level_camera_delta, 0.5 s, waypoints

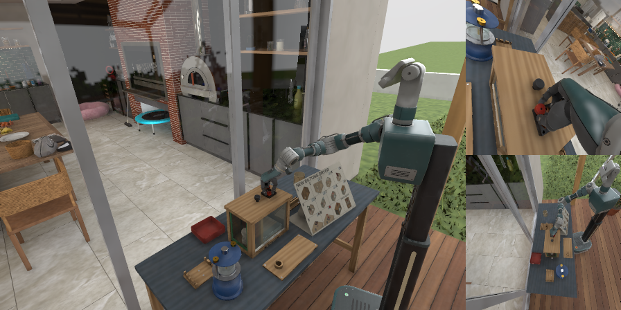R 147 775 1164, 1 100 0, -100 1 4, 10, tips 10 28 124, 20 61 126, 7 45 70, -10 42 62, -21 41 56. Base. Camera 1803, -2 43 90, 100 5 0

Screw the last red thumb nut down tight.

R500499500500501500507t506494500i496505500m500500499l499500499 B500500500
